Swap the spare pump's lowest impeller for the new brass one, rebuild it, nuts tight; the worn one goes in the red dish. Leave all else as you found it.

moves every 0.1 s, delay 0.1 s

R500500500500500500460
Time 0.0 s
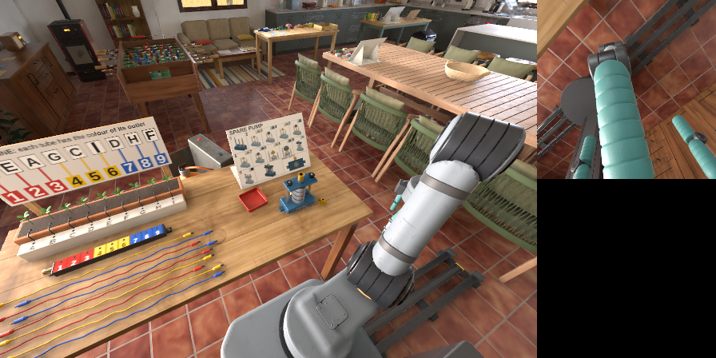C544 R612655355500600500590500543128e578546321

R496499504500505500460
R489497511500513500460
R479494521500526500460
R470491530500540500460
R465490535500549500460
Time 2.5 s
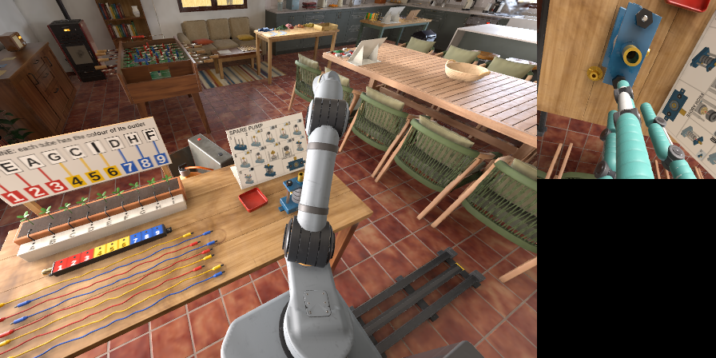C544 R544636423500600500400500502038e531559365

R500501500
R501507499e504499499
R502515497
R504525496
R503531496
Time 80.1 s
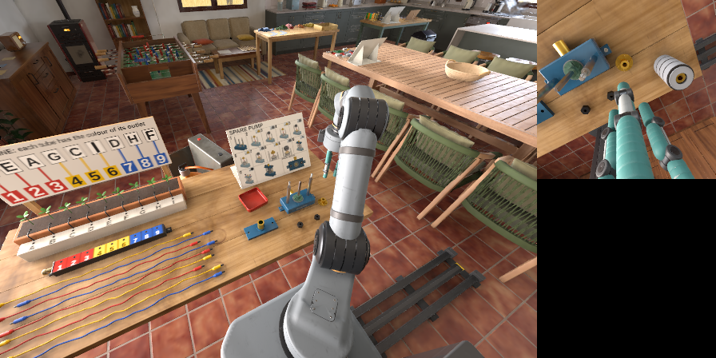C544 R558644413500600500579499562033e548555357

R450499503500511500500
R454504503500511500500e478499502
R464509502500510501500
R478515501500508501500
R489523500
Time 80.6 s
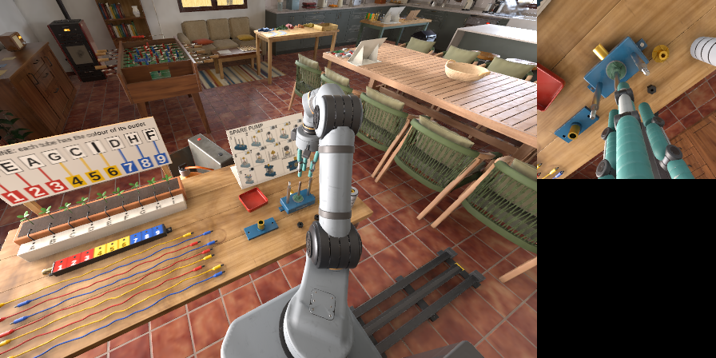C544 R535647415501600500589499545033e535554359

R497529500
R500534501
R501537500
R500538500
R500537500
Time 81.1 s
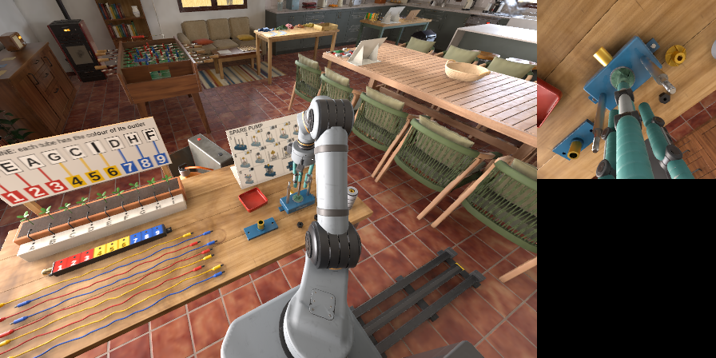C544 R533664415500600500590500543033e533559364

R500535500
R500531500
R500522500
R500514500501500500477
R500507500
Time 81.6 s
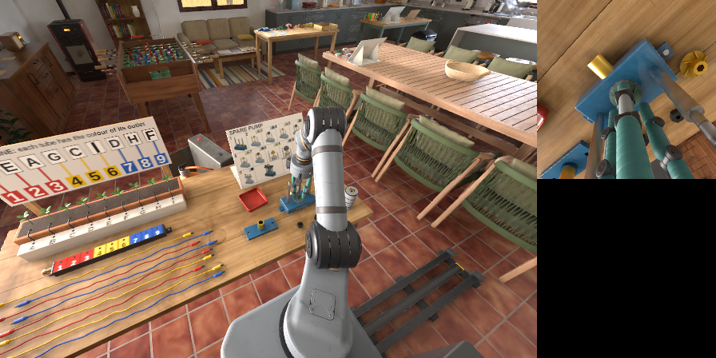C545 R533681415500600500590500543033e533566371

R501503500500500500500
R501501500
hold
hold
hold
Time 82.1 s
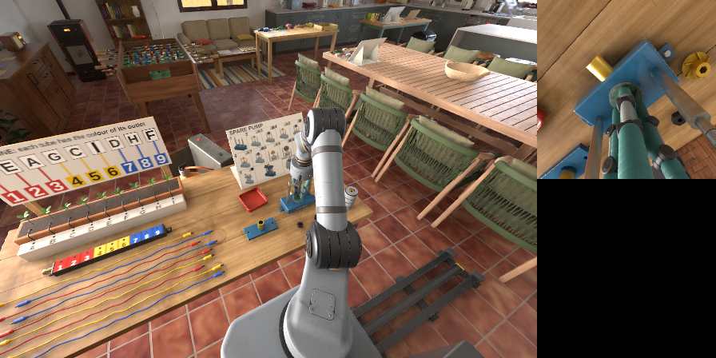C544 R533682415500600500590500543019e533567372

hold
R500491500
R500481500
R500470500
R500463500
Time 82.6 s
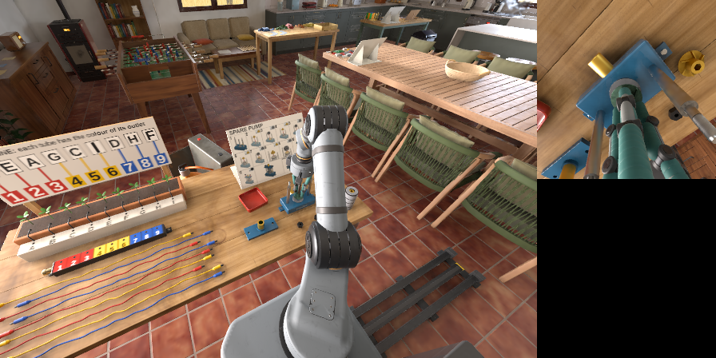C545 R533676415500600500590500543019e533565370

R500460500
R500460500
R500460500
R500461500
R500463500
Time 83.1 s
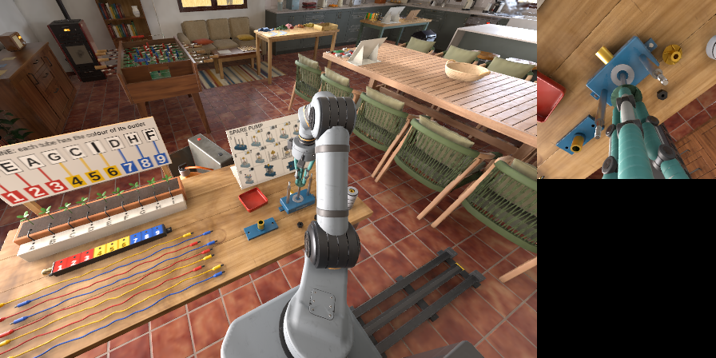C544 R533655415500600501590500543019e533556362

R498468500
R489476501
R479484501
R464492502
R453500502
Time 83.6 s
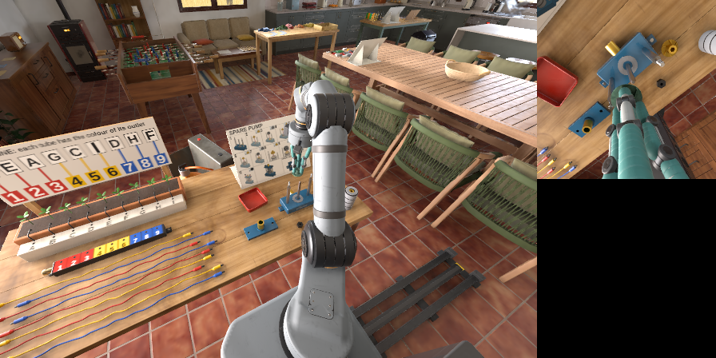C544 R527641415500600500590500543019e530553358

R448508502
R448514503
R451520503
R454525502
R457531501
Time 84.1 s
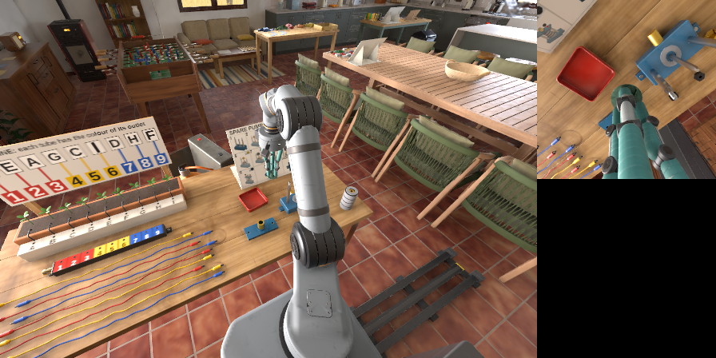C544 R500648417501600500590499543019e515556362

R460536501
R467541501
R474544502
R483542501
R490537500
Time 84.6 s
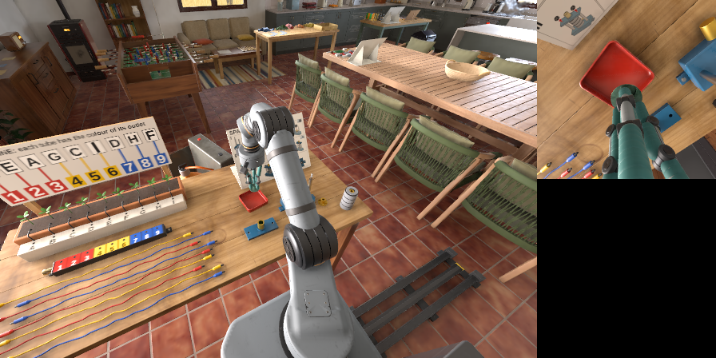C544 R481670417501600499590499543019e501566369

R496527500
R500516500
R501507501
R501502500
hold
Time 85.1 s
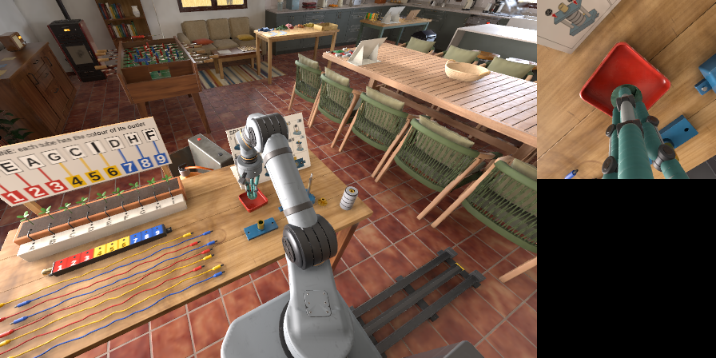C544 R479680418500600500590500543019e497573373

hold
R501507501
R502514502e503511505
R502516502
R501514501
R500510500
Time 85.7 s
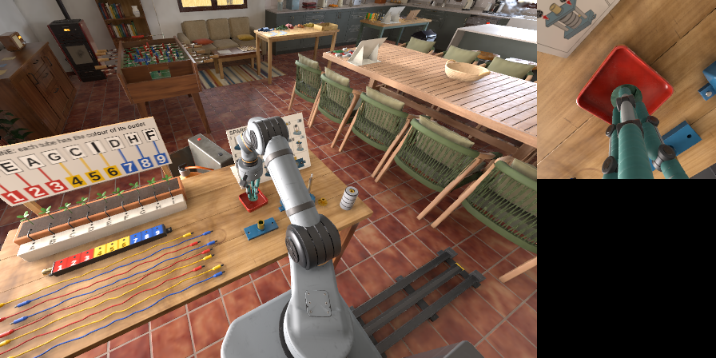C545 R480685418501600500590500543019e498576374

R499507500
R500505500
R500503500
hold
R500500500
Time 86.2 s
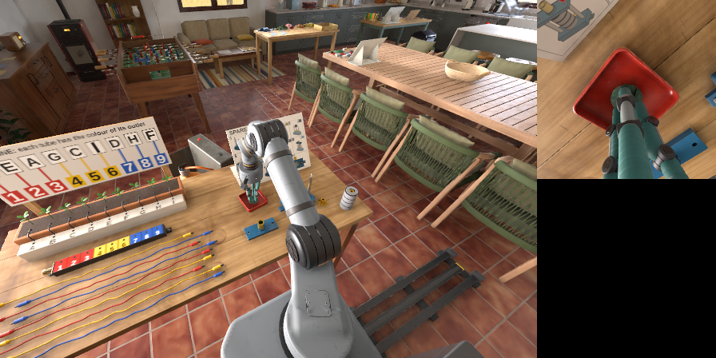C544 R480689418500600500590500543019e498579376

hold
hold
R500500500500500500510
R500500500500500500507
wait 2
R500495500500500500508
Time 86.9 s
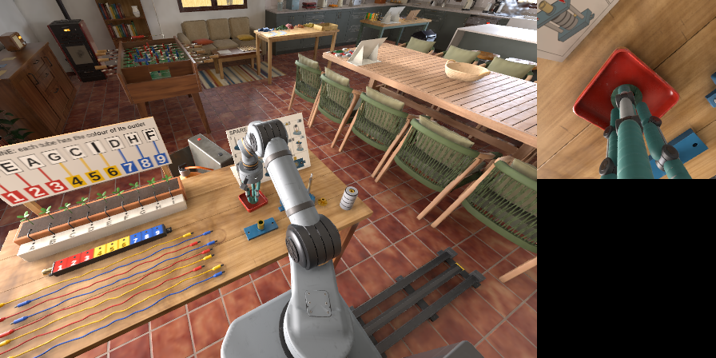C544 R480689418500600500590500543026e498579376

R500487500
R501474499
R502461500500501500500
R505452500500502500500
R509448499499503500500
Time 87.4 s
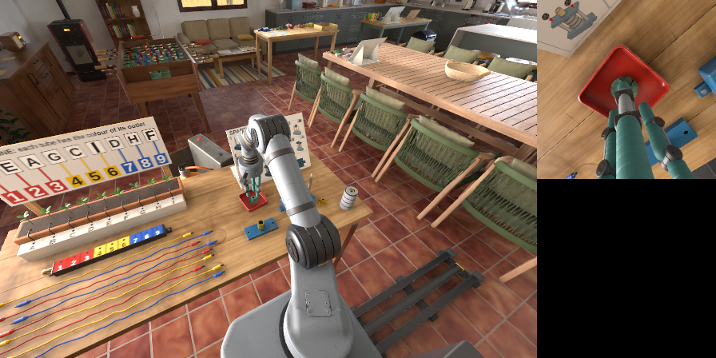C544 R481679418500600501590500543034e499572372

R515448499499504500500
R519449499499505500500
R524451498499506499500
R530454498499506499500
R535458498499506500500
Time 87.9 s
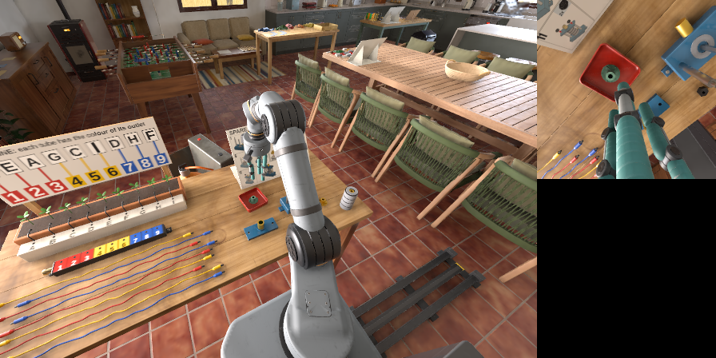C544 R489650418500600501594500535034e507559364

R540462499499506500500
R545468498499506499500
R549474498500506499500
R551481497500506500500
R554489497499506500500
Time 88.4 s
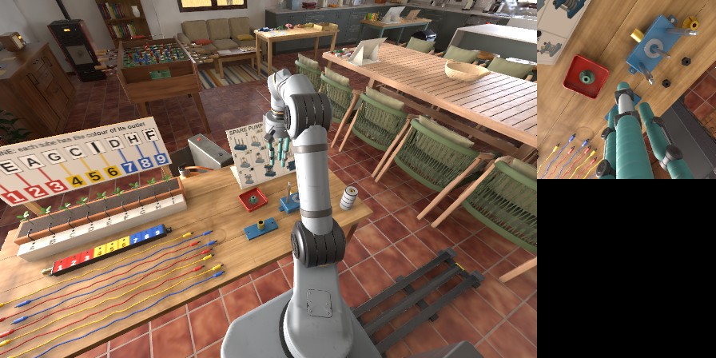C544 R511631416500600501597500525034e520552358

R555499497499506499500
R554508497499506499500
R551517497500506500500
R547526498500506500500
R542534498500506499500
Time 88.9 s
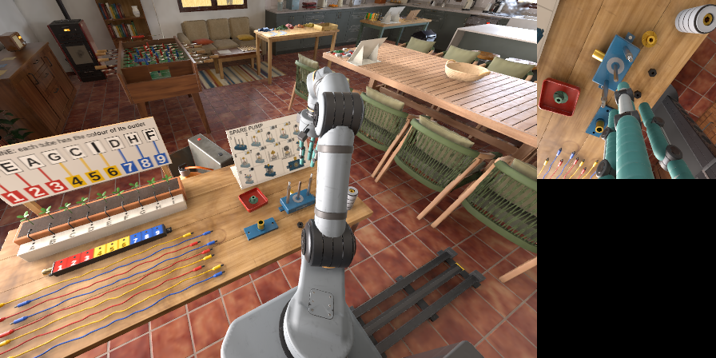C544 R540632414500600500599500514034e535551356

R536540498500506499500
R530545498500506500500
R524548499501506500500
R519551499501505499500
R514552500501505499500
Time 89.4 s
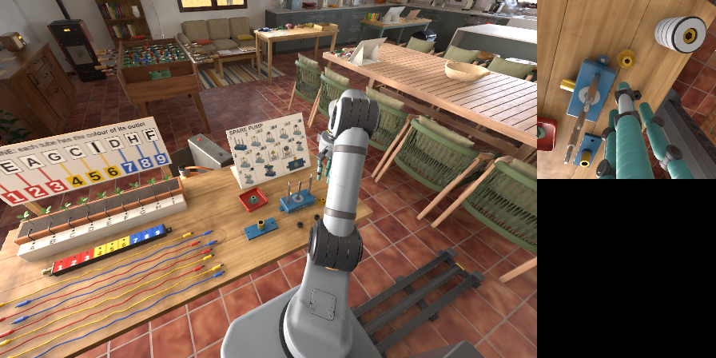C544 R559655413500600500600500502034e546557361

R509551500501505500500
R505546500501505500500
R502537500501504500500
R500525500501502499500
R499514500501501499500
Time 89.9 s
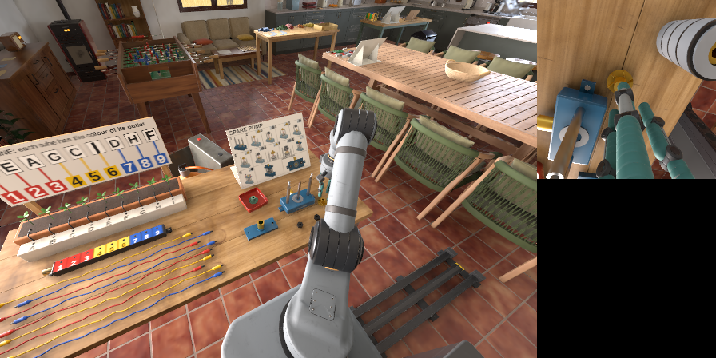C544 R564680413500600500600500494034e551568370

hold
hold
R500500501500500500500
hold
R500500500
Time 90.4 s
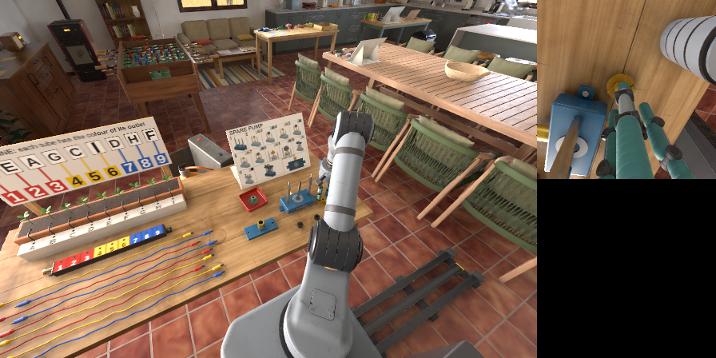C544 R563684413500600500600500493034e551570371

R500497500500497500500
R500493501500492500500
R500493502500487500500
R500498504500484500500
R500504504500482500500
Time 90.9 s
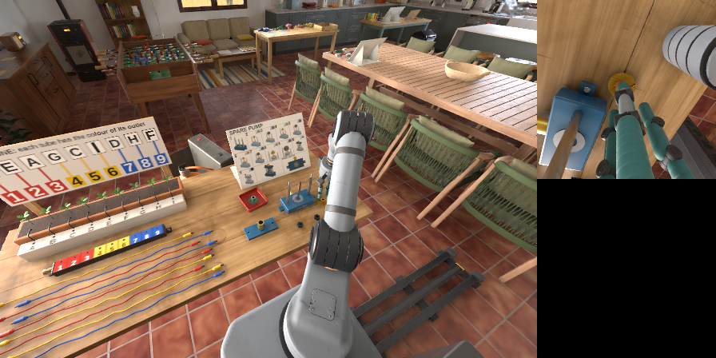C544 R564682413501600500600499504034e551569371

R500509503500482500500
R500510502500485500500
R499511501500489501500
R500512501500494500500
R501512501500497500500
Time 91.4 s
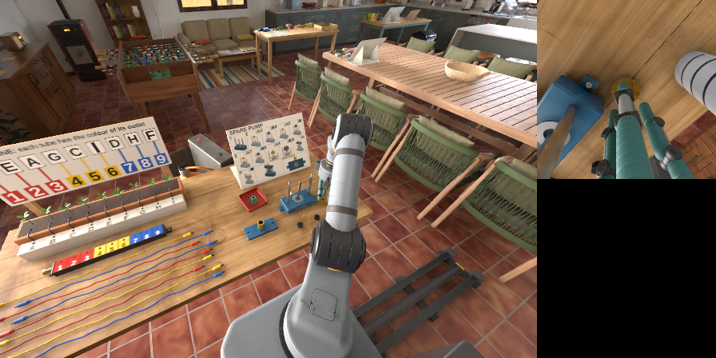C544 R563686415500600500595500533034e552572373

R500510500500499500477
R500506500
hold
hold
hold
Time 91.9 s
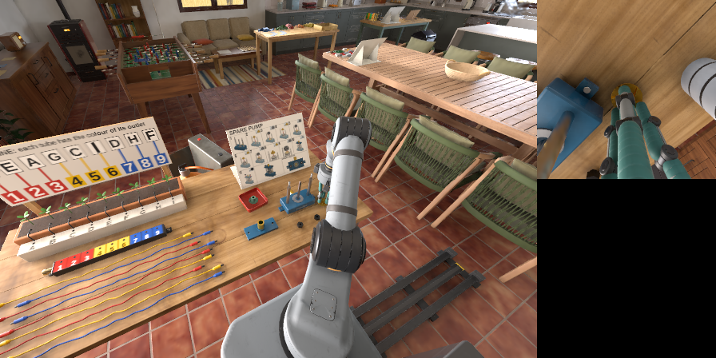C544 R563690415500600500594500535020e552575374

hold
hold
R500492500
R500482500
R500470499
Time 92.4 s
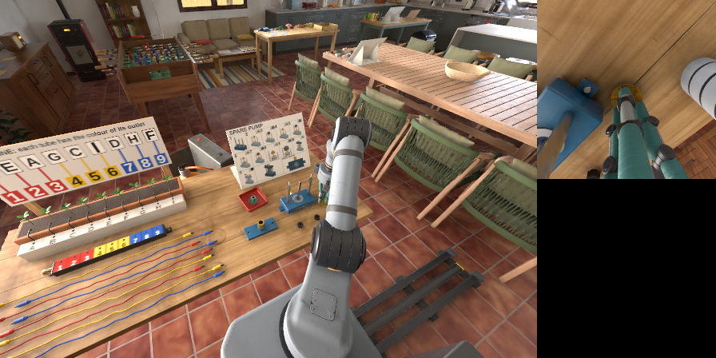C545 R563689415500600500594500535019e552574374

R499461499e500480484
R498454500500499500500
R497451500499498500500
R495450500499498501500
R493450500499498500500
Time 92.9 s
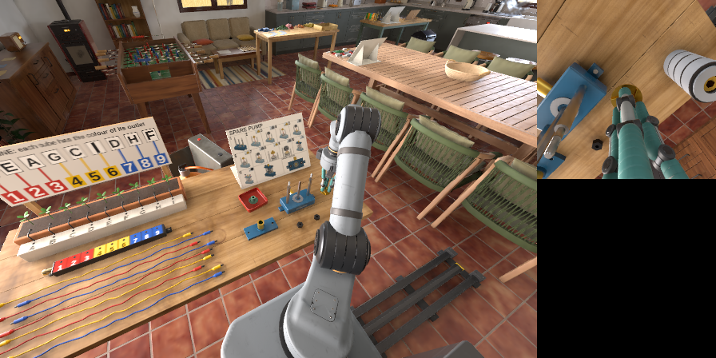C544 R563667415500600501593499536019e550563366

R490450500500498500500
R486452500
R481456501499498500500
R476462501499498500500
R471476500499498500500
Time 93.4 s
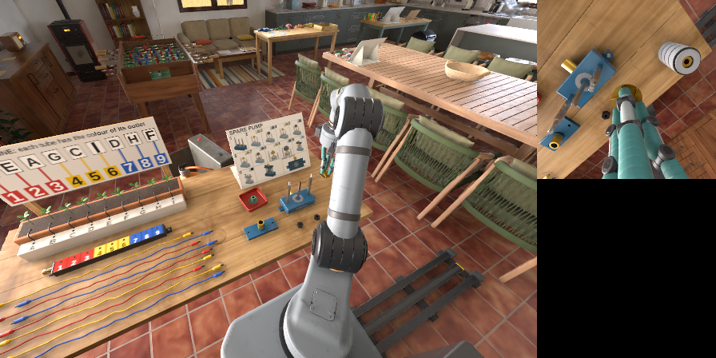C544 R557641415500600501592500539019e545555358

R469490500
R466505501500498500500
R465516500500498500500
R470522499
R478524499500499501500
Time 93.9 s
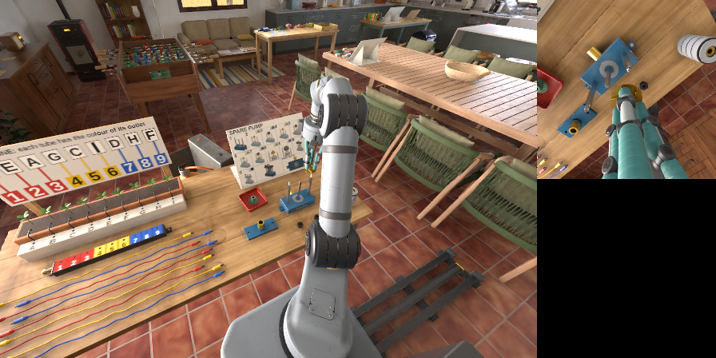C544 R539638415500600500591500542019e536553357

R488523500500499501500
R496519501
R499515500
R500511499
R500506499
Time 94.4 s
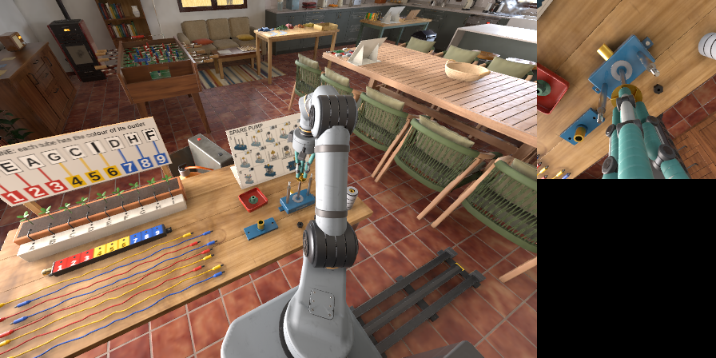C545 R533650415500600500590500543019e533555360

hold
hold
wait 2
R500501501
R500504501
R500505500
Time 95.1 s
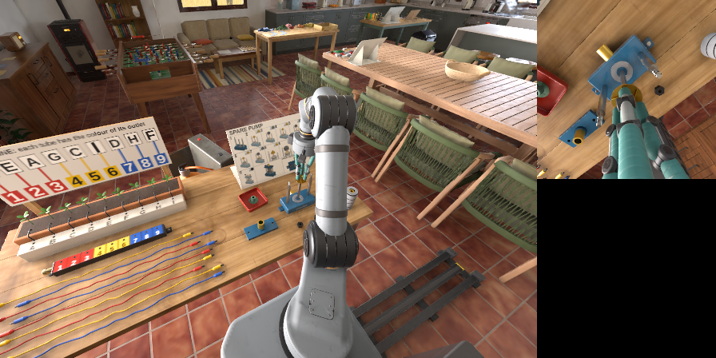C544 R533651415500600500590500543019e533555361

R500505499
R500505500
R500506500
R500506500
R500505500
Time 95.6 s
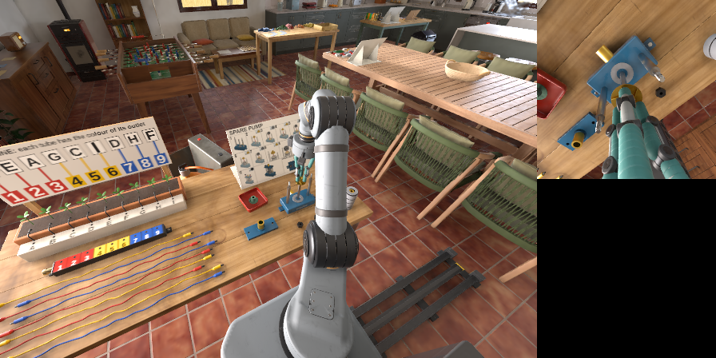C544 R533655415500600500590500544019e533556362

R500504500
R500503500
hold
hold
hold
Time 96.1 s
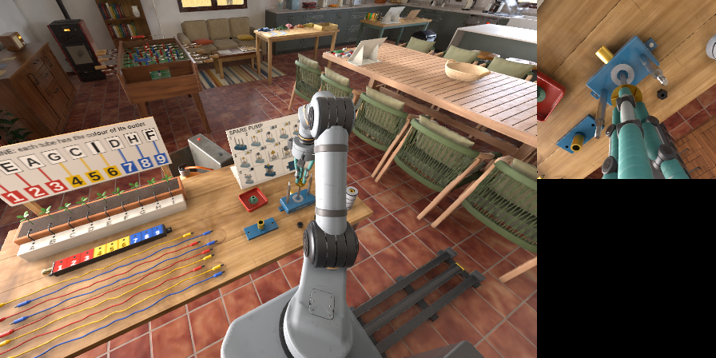C544 R533657415500600500590500543019e533556362

R500509500
R500519500
R500528500
R500531500
R500532500
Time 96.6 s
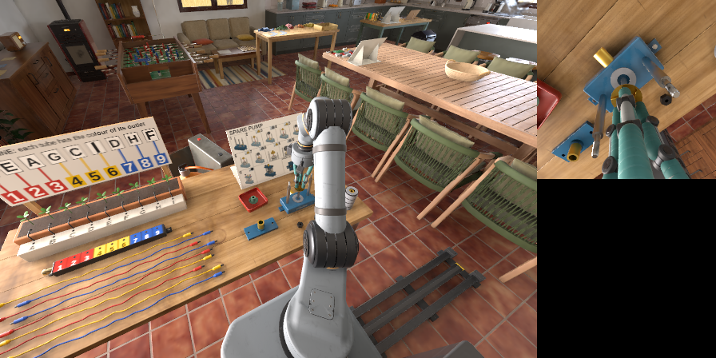C544 R533666415500600499590500543019e533559365

R500530500
R500525500
R500518500
R500512500
R500508500
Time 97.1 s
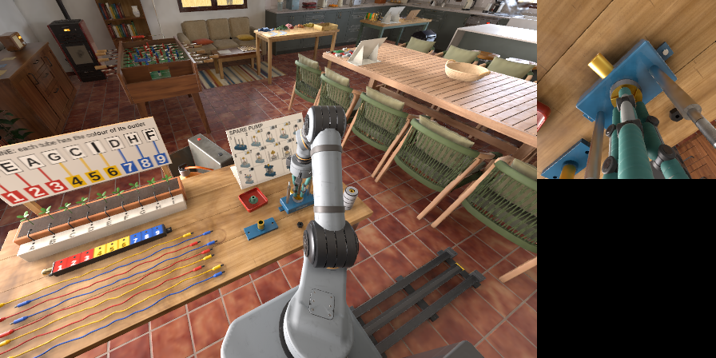C544 R533680415500600500590500543019e533566371

R500506500
R500504500
hold
hold
R500501500500500500510
R500501500500500500507
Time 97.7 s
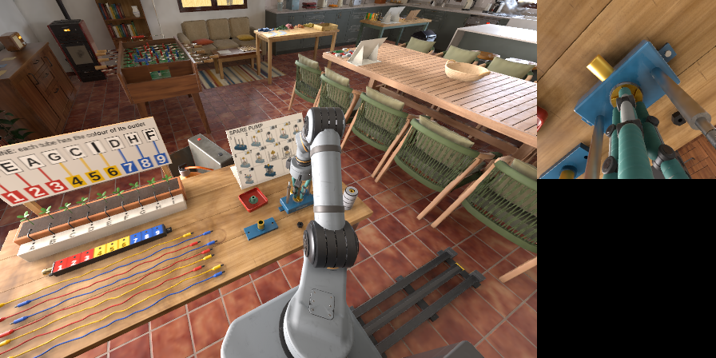C544 R533682415500600500590500543019e533567373

hold
hold
R500495500500500500508
R500486500
R500474500
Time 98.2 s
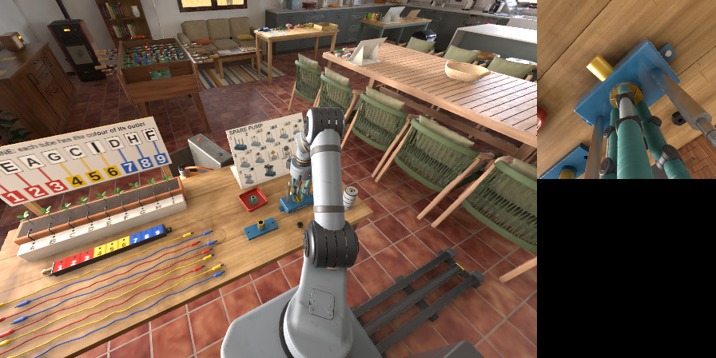C544 R533681415500600500590500543028e533567372

R500461500
R500452500
R500448500
R500449500500499500537
R501454500
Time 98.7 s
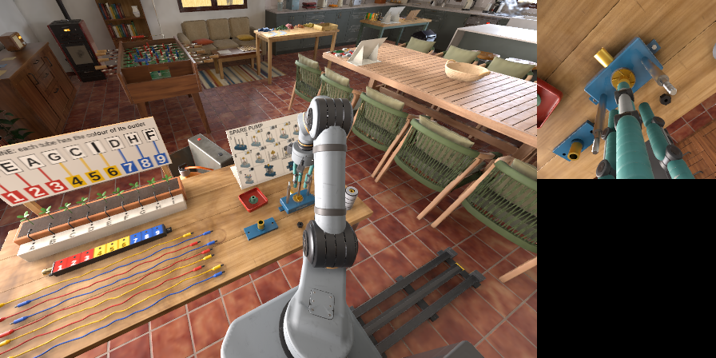C544 R533660415500600501590500544034e533557363

R508464499499498500500
R517475499499495500500
R530486499499492500500
R543496497499490500500
R551505497499489500500
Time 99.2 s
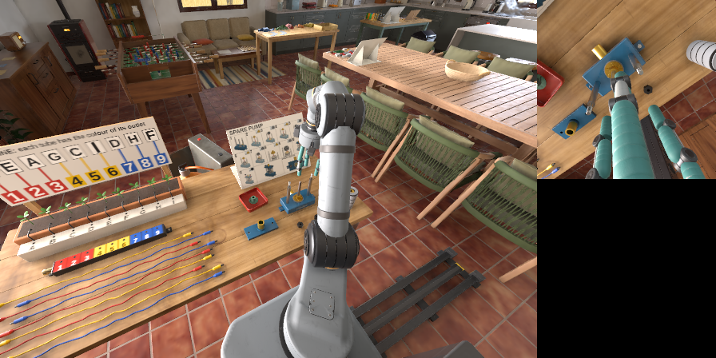C544 R540642415500600501586500551067e537553357

R553511497500489500500
R552516497500490500500
R551519497500490499500
R550522497500489499500
R549524498501489500500
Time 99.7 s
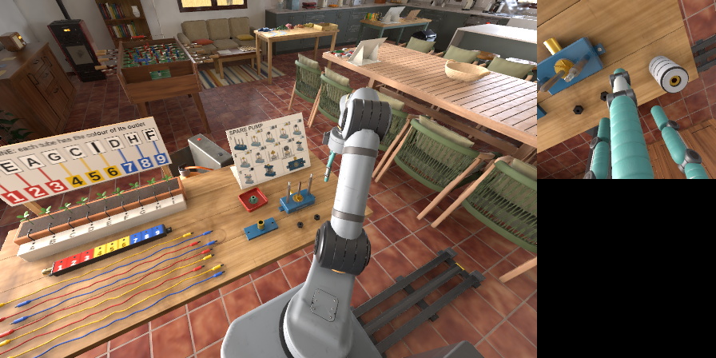C544 R568648413500600500574501567071e553557359

R543525498501490500500
R536524498501490499500
R525520498500491499500
R514515499500493500500
R506509500501496500500
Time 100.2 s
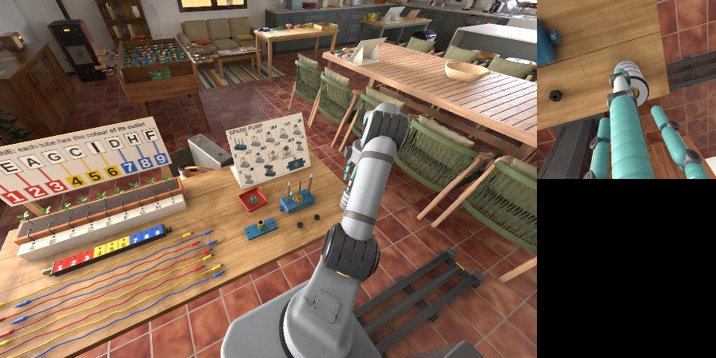C544 R589661411500600500560501580071e567566362

hold
R499500500
R499500500500500499500
hold
hold
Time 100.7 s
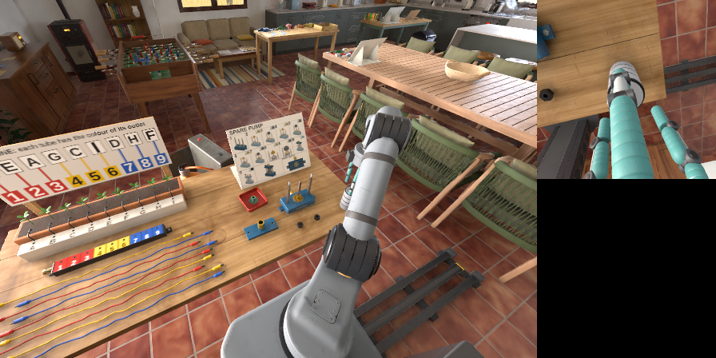C544 R591664411500600500557500582071e568567362

R500508500
R501518500500501500500
R501527500
R500533500
R500535500
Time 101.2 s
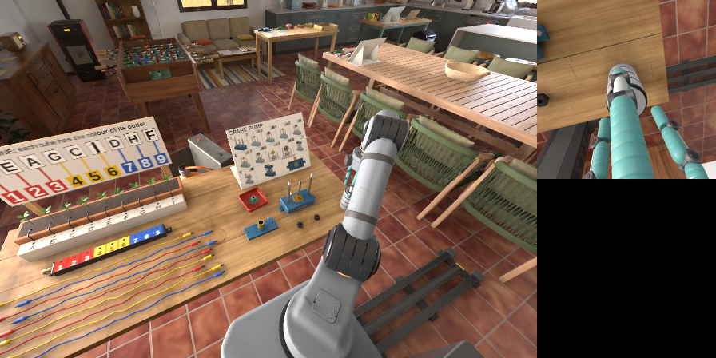C544 R591671411500600500557500582071e569570364

R500534500
R500531500
R500527500
R500520500
R500513500500500500478
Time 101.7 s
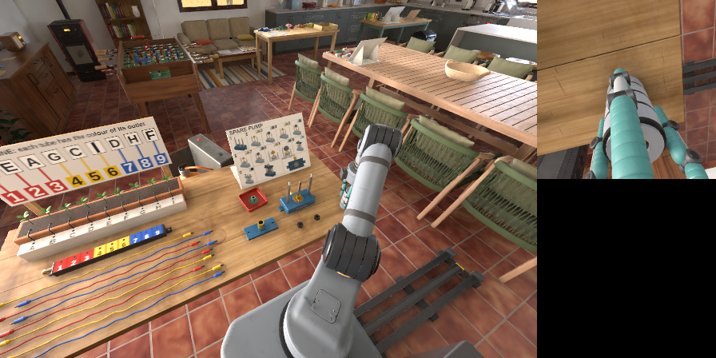C544 R591688411500600500557500582071e571579369

R500506500
R500503500
hold
hold
hold
